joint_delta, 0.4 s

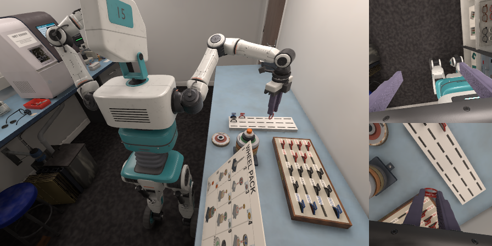R joints 120 14 82 104 64 82 15, 185 -614 181, 3 -3 -100, 72 -69 5, 25. L joints 161 28 -118 84 149 -109 50, 335 163 433, 0 0 -100, 0 -100 0, 128. Torso joints 389. Base. Camera -566 -377 700, 75 22 -62, 20 -97 -11

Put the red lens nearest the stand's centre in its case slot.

R596625469470449431183475 L500499500500500500500500 B500500500
